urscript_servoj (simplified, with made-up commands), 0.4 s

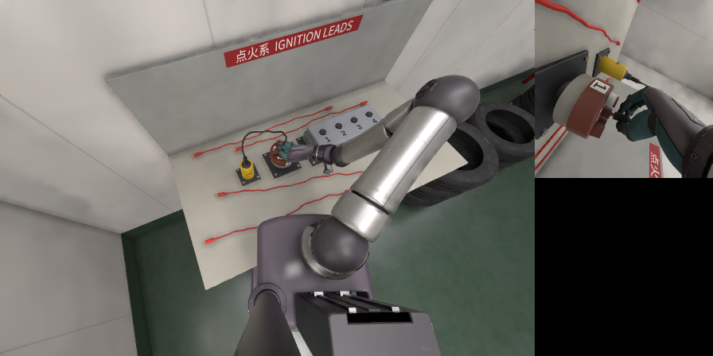R joints 40 65 20 112 -107 -61 -71, 487 76 135, 80 53 -27, -55 83 -1, 7, tips 15 37 124, 23 61 125, 6 56 125, -10 40 59, -21 39 54. Torso joints 823. Base. Camera 4 152 837, 43 -1 -90, -2 -100 0
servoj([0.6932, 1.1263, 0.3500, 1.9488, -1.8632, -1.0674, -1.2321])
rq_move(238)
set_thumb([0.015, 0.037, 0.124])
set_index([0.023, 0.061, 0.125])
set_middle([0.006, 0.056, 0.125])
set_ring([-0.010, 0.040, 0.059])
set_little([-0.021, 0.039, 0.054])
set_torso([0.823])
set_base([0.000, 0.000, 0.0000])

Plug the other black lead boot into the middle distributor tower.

servoj([0.7288, 1.1867, 0.3580, 1.9324, -1.8775, -1.1187, -1.3213])
rq_move(197)
set_thumb([0.015, 0.029, 0.124])
set_index([0.023, 0.068, 0.125])
set_middle([0.006, 0.067, 0.125])
set_ring([-0.010, 0.040, 0.063])
set_little([-0.021, 0.039, 0.057])
set_base([0.000, 0.000, -0.0001])
